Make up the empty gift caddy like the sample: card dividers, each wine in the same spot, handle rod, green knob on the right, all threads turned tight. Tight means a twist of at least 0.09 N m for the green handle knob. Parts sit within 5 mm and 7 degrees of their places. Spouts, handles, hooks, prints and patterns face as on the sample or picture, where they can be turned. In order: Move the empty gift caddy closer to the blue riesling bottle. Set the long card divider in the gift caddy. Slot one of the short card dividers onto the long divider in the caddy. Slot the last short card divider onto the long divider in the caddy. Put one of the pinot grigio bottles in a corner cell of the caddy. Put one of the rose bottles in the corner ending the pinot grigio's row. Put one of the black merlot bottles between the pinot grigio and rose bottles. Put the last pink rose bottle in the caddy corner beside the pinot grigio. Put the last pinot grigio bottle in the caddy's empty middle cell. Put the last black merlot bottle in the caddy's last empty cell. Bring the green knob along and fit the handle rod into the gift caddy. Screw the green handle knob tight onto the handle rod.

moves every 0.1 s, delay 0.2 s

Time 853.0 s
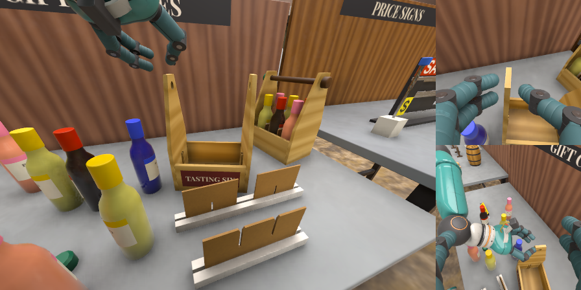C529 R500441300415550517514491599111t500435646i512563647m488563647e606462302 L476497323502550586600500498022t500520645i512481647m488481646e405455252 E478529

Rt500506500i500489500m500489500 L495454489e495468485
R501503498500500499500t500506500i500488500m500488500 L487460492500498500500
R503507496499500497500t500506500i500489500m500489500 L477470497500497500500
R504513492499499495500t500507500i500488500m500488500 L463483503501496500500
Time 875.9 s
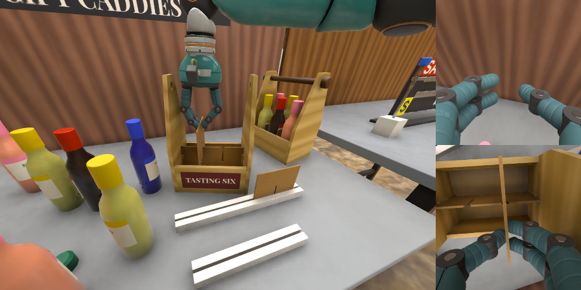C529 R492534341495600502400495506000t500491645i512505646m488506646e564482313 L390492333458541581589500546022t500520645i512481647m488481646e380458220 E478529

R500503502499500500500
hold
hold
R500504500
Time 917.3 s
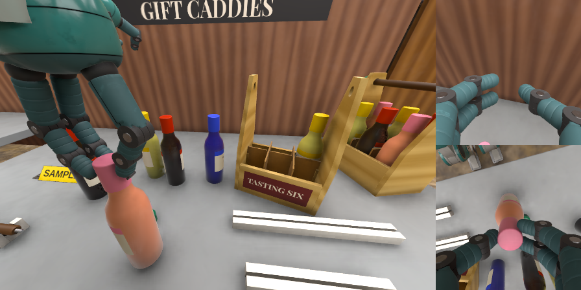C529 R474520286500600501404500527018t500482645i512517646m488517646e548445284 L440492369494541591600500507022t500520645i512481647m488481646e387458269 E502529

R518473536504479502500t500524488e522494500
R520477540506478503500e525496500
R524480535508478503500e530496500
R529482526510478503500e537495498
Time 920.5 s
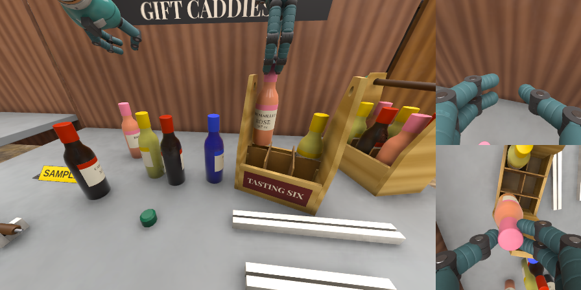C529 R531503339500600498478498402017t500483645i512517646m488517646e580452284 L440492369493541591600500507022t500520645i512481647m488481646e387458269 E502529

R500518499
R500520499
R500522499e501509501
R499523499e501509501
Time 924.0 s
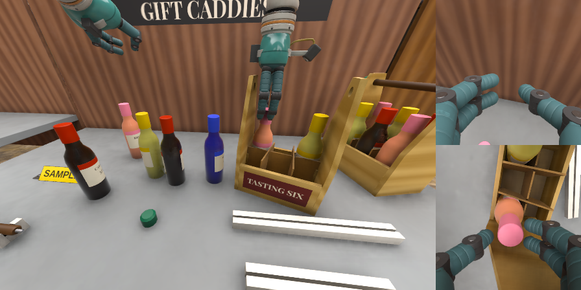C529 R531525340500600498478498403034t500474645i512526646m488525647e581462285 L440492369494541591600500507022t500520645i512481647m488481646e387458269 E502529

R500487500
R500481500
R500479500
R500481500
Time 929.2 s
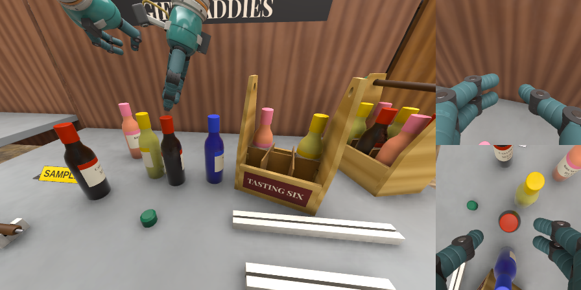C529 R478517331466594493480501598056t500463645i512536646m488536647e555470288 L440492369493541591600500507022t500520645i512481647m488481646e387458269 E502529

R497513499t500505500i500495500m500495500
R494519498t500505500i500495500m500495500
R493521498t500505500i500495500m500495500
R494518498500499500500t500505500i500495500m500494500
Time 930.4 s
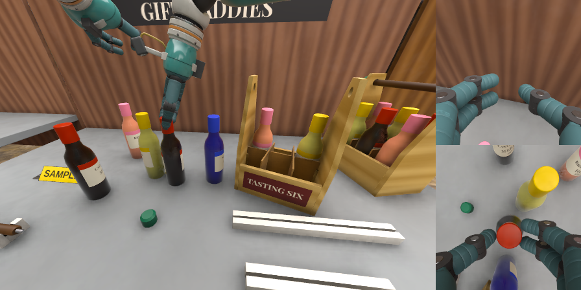C529 R475527330467594492479501598024t500479645i512521647m488519647e553476288 L440492369493541591600500507022t500520645i512481647m488481646e387458269 E502529

Rt500501500i500499500m500498499
Rt500510496i500493497m500490496
Rt500519492i500486495m500483494
Rt500519492i500486495
Ri500486495m500484494
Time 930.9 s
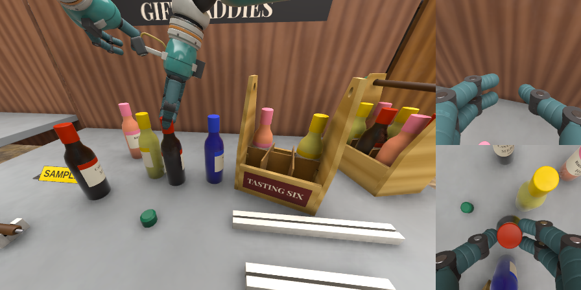C529 R475527330467594492479501598020t500481645i512518646m488517647e553476288 L440492369493541591600500507022t500520645i512481647m488481646e387458269 E502529

R500499499
R500495499
R500489499500499500500
R502480496500495500500t500520491i500484494m500482494
R506473493500490500500t500523489i500482493m500481492
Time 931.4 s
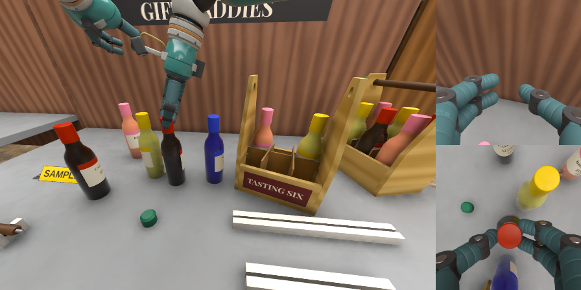C529 R475527330467594492479501598018t500482645i512518646m488517646e553475288 L440492369494541591600500507022t500520645i512481647m488481646e387458269 E502529

R511469488501484501500t500525487i500481492m500479491
R514470483501479501500
R516473480503475501500e516487501
R516475478505473501500e519487501
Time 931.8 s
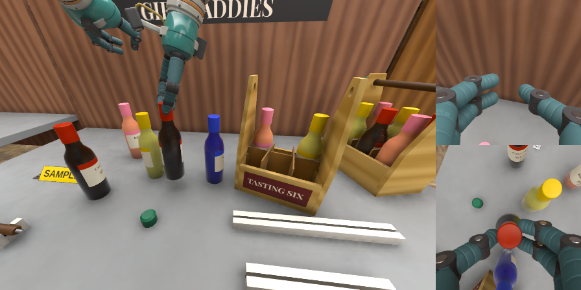C529 R478516326468594487461499592018t500482645i512518646m488516647e557470288 L440492369494541591600500507022t500520645i512481647m488481646e387458269 E502529

R517475477507473502500e520489500
R517476477508473502500e520490499
R518476478509473501500e519488498
R519479478508473500500e518489498
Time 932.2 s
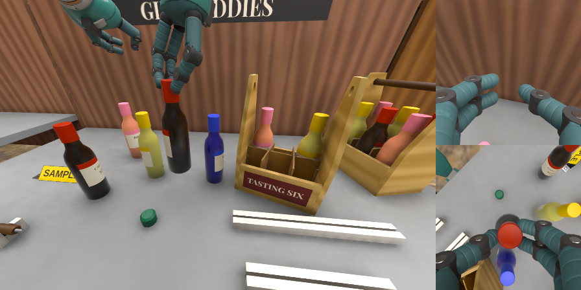C529 R485505316472595484428491569017t500482645i512518646m488516647e566465288 L440492369494541591600500507022t500520645i512481647m488481646e387457269 E502529

R522479478507473499500e518489497
R527481478506473497500e519490496
R531484477505473496500e520491495
R534487478504474495500e522486493
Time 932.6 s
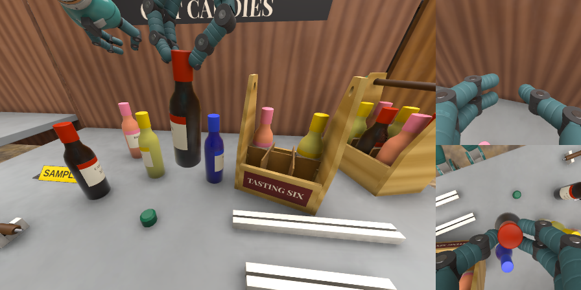C529 R495496306480597486406485532017t500483645i512518646m488516647e574460287 L440492369494541591600500507022t500520645i512481647m488481646e387458269 E502529

R535488485502474494500e520479492
R534489494500474493500e515473491
R532491508498473493500e507471491
R531492521496473492500e498470492
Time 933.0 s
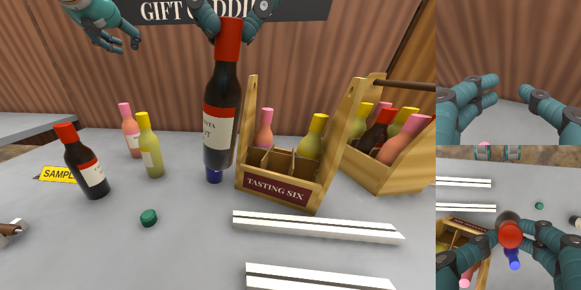C529 R510491298494599485401492492017t500483645i512518646m488516647e582452284 L440492369494541591600500507022t500520645i512481647m488481646e387458269 E502529

R530494532494473492500e489474495
R529495538493473493500e482478498
R529494540493472494500e479481498
R530494539494472495500e478484498
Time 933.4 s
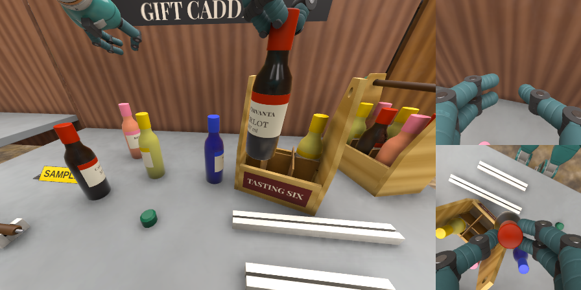C529 R524489308512597479412500453017t500483645i512518646m488517647e579441281 L440492369493541591600500507022t500520645i512481647m488481646e387458269 E502529

R529495538496473497500t500524489i500480492e479486498
R527498537498474498500e482490498
R522502531499479499500e488498500
R516505523500484499500e494503501
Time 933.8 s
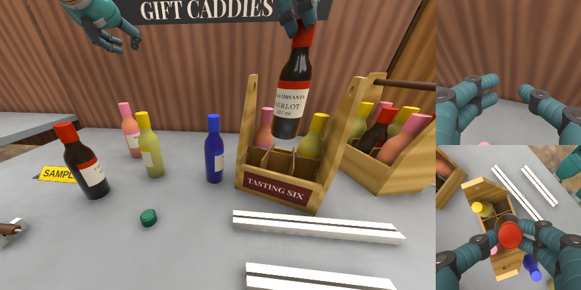C529 R537487325526594478437499422017t500483645i512518646m488516647e570436281 L440492369493541591600500507022t500520645i512481647m488481646e387458269 E502529

R509507513501490500500
R503507506501495500500
hold
R499500500
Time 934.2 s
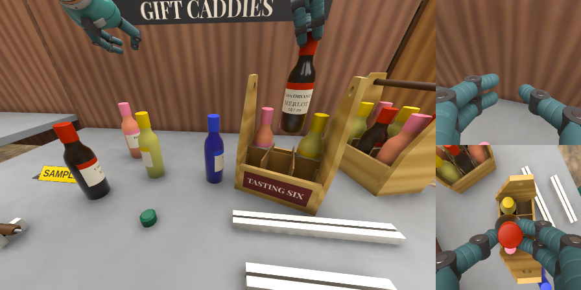C529 R544490333530594484455499411017t500482645i512518646m488516647e569437282 L440492369493541591600500507022t500520645i512481647m488481646e387458269 E502529

hold
hold
R500500500
R499503500
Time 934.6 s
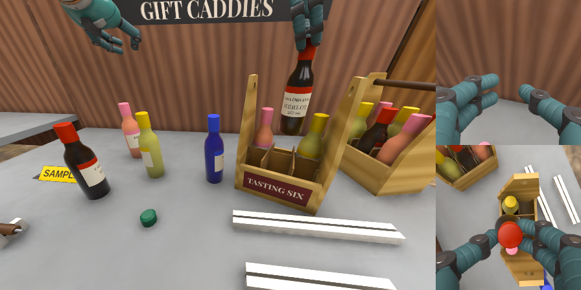C529 R544491334530594484455499411018t500482645i512518646m488516647e569438282 L440492369493541591600500507022t500520645i512481647m488481646e387458269 E502529

R499506499
R498509499500500501500
R498510499i500479491
R499511499500501501500
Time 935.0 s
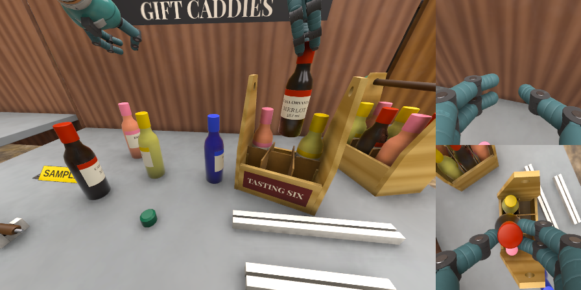C529 R543493334530594484455499410018t500482645i512518646m488516647e570439282 L440492369493541591600500507022t500520645i512481647m488481646e387458269 E502529

R499512499499500501500
R499512499499500501500
R499512499
R499513499
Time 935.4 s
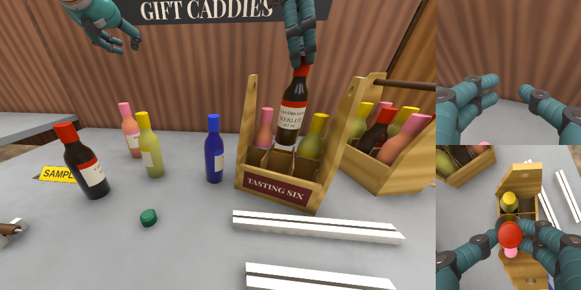C529 R543500333528594483455498411017t500482645i512518646m488516647e571442283 L440492369494541591600500507022t500520645i512481647m488481646e387458269 E502529

R499514499e501504501
R500516500e501505501
R500517500e501507502
R500519500e501509502
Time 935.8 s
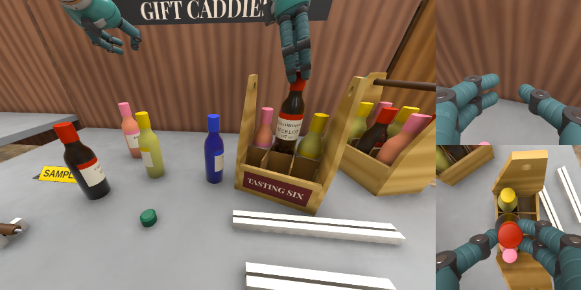C529 R543506333528594483455498411017t500482645i512518646m488516647e572445284 L440492369494541591600500507022t500520645i512481647m488481646e387458269 E502529

R499522499e501510502
R499523499e501511502
R500520499e501510502
R500516500e500508501
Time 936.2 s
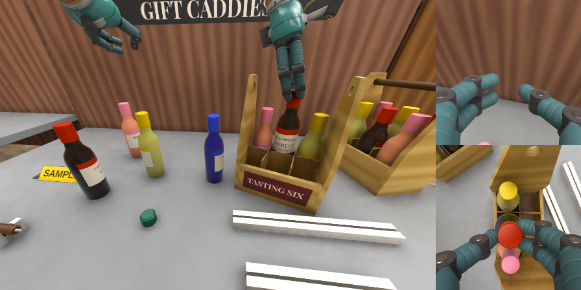C529 R543516333528594483455498411017t500482645i512518646m488516647e572450285 L440491369493541591600500507022t500520645i512481647m488481646e387458269 E502529

R500511500e500506501
R499507500e500504501
R499504500e500503500
R500501500e500501500
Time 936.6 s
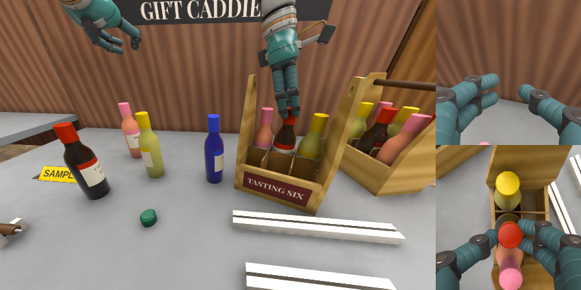C529 R543524333528594483455498411017t500482645i512518646m488516647e572453286 L440492369493541591600500507022t500520645i512481647m488481646e387458269 E502529

Re500500499
R499500500
R499500500
hold
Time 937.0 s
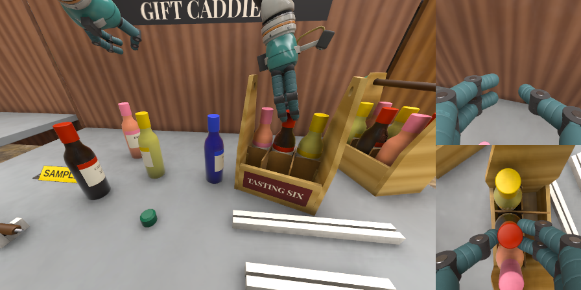C529 R543524333528594483455498411017t500482645i512518646m488516647e572454286 L440492369493541591600500507022t500520645i512481647m488481646e387458269 E502529

R500498500
hold
hold
hold
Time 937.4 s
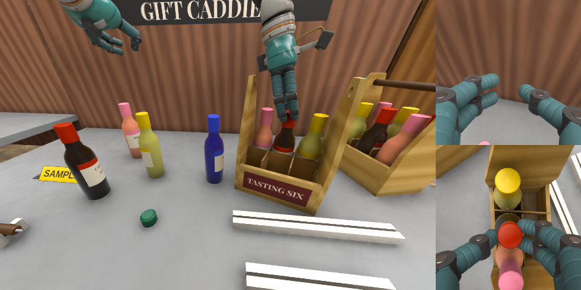C529 R543524333528594483455498411017t500482645i512518646m488516647e572454286 L440492369493541591600500507022t500520645i512481647m488481646e387458269 E502529

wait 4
Rt500523489i500480491m500480492
R500500500t500511496i500490497m500490497
Rt500499500i500500501m500501500
Rt500498500i500502500m500502500
Rt500498500i500503500m500503500
Rt500497500i500504500m500503500
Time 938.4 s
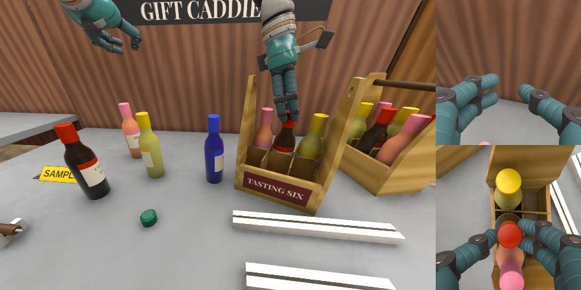C529 R543524334528594483455498411022t500480645i512519647m488518647e572454286 L440492369493541591600500507022t500520645i512481647m488481646e387458269 E502529

Rt500495500i500506500m500507500
Ri500505499
Rt500497500i500502499m500504499
hold
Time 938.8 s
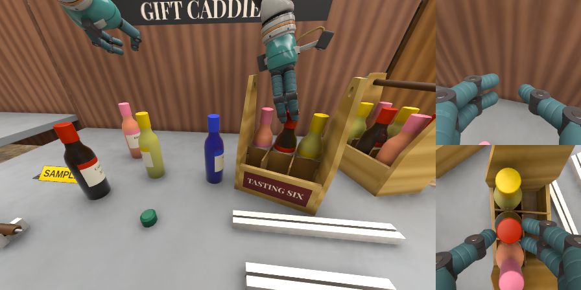C529 R543525334528594483455498411032t500475645i512525647m488524647e572454286 L440492369493541591600500507022t500520645i512481647m488481646e387458269 E502529

hold
R500498500
R499496500
R498490500
R498484501
